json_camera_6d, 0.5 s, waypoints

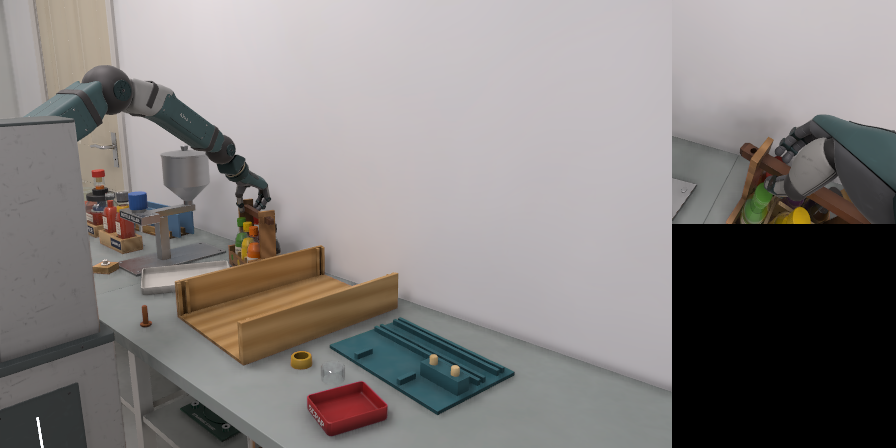R -248 -48 1640, -20 81 55, 85 -14 51, 30, tips 16 24 125, 24 69 125, 7 69 125. Base. Camera 555, 0 -97 -26
{"arm": {"position": [-0.248, -0.048, 1.640], "rotation": [-0.491, -0.567, 0.662, 0.849, -0.139, 0.511], "gripper": 0.030, "thumb": [0.016, 0.024, 0.125], "index": [0.024, 0.069, 0.125], "middle": [0.007, 0.069, 0.125]}, "base": [0.000, 0.000, 0.000]}

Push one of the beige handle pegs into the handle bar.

{"arm": {"position": [-0.248, -0.085, 1.619], "rotation": [-0.536, -0.525, 0.661, 0.826, -0.162, 0.540], "gripper": 0.030, "thumb": [0.015, 0.024, 0.125], "index": [0.024, 0.070, 0.125], "middle": [0.007, 0.070, 0.125]}, "base": [0.000, 0.000, 0.000]}
